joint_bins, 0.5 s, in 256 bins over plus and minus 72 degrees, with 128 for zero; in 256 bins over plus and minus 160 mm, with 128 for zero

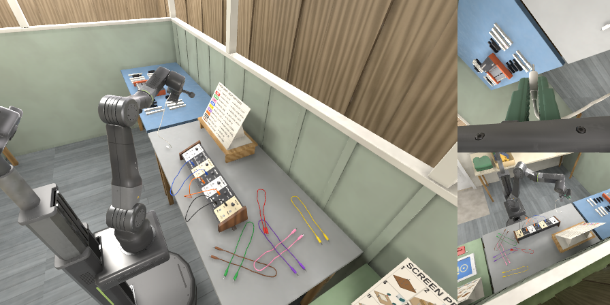R joints -51 27 56 24 59 -99, 460 518 406, 11 68 -72, -55 -57 -62, 10. Torso joints 461. Base. Camera 164 -660 1012, 37 66 -65, 88 -47 2

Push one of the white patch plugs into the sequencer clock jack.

134 133 149 126 129 123 0 128 128 128 128
